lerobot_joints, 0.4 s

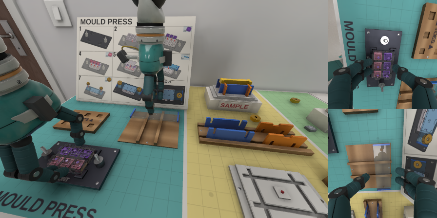R joints 93 35 -89 81 94 -74 85, 491 -50 64, 0 0 -100, 94 -34 0, 57, tips 0 -38 146, 12 37 147, -12 37 147. L joints 60 52 -61 121 -114 89 57, 375 135 36, 10 -6 -99, 94 -34 11, 43, tips 0 31 146, 12 -30 147, -12 -30 147. Torso joints 487. Base. Head -12 34. Camera 195 -18 242, 81 -17 -57, -20 -98 0
{"right_j1.pos": 92.9, "right_j2.pos": 34.7, "right_j3.pos": -88.6, "right_j4.pos": 81.4, "right_j5.pos": 93.7, "right_j6.pos": -74.1, "right_j7.pos": 85.0, "right_grip.pos": 45, "right_thumb_x.pos": 0.0, "right_thumb_y.pos": -37.6, "right_thumb_z.pos": 145.6, "right_index_x.pos": 11.5, "right_index_y.pos": 36.9, "right_index_z.pos": 146.7, "right_middle_x.pos": -11.5, "right_middle_y.pos": 36.6, "right_middle_z.pos": 146.7, "left_j1.pos": 59.8, "left_j2.pos": 51.7, "left_j3.pos": -60.7, "left_j4.pos": 120.8, "left_j5.pos": -114.2, "left_j6.pos": 88.5, "left_j7.pos": 57.2, "left_grip.pos": 34, "left_thumb_x.pos": 0.0, "left_thumb_y.pos": 30.8, "left_thumb_z.pos": 145.8, "left_index_x.pos": 11.5, "left_index_y.pos": -29.6, "left_index_z.pos": 146.6, "left_middle_x.pos": -11.5, "left_middle_y.pos": -29.6, "left_middle_z.pos": 146.5, "t1.pos": 486.6, "forward.pos": 0.0, "left.pos": 0.0, "turn_left.pos": 0.0, "pan.pos": -11.6, "tilt.pos": 34.4}

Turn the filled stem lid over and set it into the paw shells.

{"right_j1.pos": 92.9, "right_j2.pos": 34.7, "right_j3.pos": -88.6, "right_j4.pos": 81.4, "right_j5.pos": 93.7, "right_j6.pos": -74.1, "right_j7.pos": 85.0, "right_grip.pos": 45, "right_thumb_x.pos": 0.0, "right_thumb_y.pos": -37.5, "right_thumb_z.pos": 145.6, "right_index_x.pos": 11.5, "right_index_y.pos": 36.9, "right_index_z.pos": 146.6, "right_middle_x.pos": -11.5, "right_middle_y.pos": 36.6, "right_middle_z.pos": 146.7, "left_j1.pos": 59.6, "left_j2.pos": 51.6, "left_j3.pos": -60.9, "left_j4.pos": 120.6, "left_j5.pos": -114.6, "left_j6.pos": 88.3, "left_j7.pos": 57.2, "left_grip.pos": 32, "left_thumb_x.pos": 0.0, "left_thumb_y.pos": 29.8, "left_thumb_z.pos": 145.8, "left_index_x.pos": 11.5, "left_index_y.pos": -28.6, "left_index_z.pos": 146.6, "left_middle_x.pos": -11.5, "left_middle_y.pos": -28.6, "left_middle_z.pos": 146.5, "t1.pos": 486.6, "forward.pos": -0.1, "left.pos": 0.0, "turn_left.pos": 0.0, "pan.pos": -11.5, "tilt.pos": 34.4}
